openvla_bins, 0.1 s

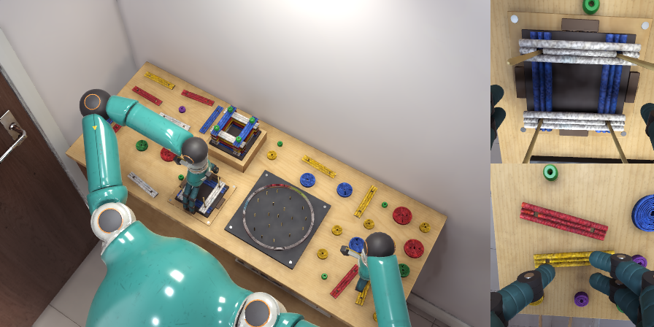R 327 310 1563, 2 47 88, 41 -81 42, 32, tips 0 -25 146, 12 24 147, -12 24 147. L -132 76 1728, 2 48 88, 54 -74 39, 126, tips 0 75 145, 12 -72 147, -12 -72 146. Base. Camera 1612, -2 -48 -88

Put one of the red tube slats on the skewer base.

128 128 128 128 128 128 65 128 128 128 128 128 128 128 128 128 112 119 132 128 128 128 255 128 128 128 128 128 128 128 128 128 128 128 128
